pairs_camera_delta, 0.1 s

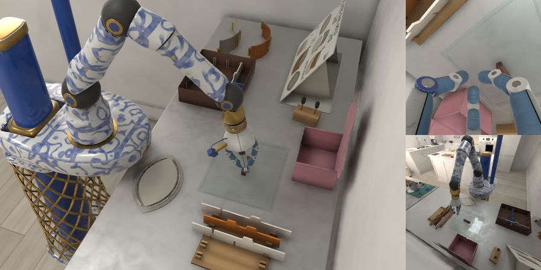R 125 86 1230, 23 73 65, -5 -65 75, 16, tips 0 -16 146, 14 8 147, -14 8 146. Base. Camera 1064, -1 -71 -71

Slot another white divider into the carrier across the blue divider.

position x=+1 y=+44 z=-40 rotation rx=+0.6 ry=+3.0 rz=+7.6 grip=-1 thumb thumb_x=+0 thumb_y=+0 thumb_z=+0 index index_x=-1 index_y=+0 index_z=-1 middle middle_x=+0 middle_y=+0 middle_z=+0 | base forward=+0 left=+0 turn_left=+0.0
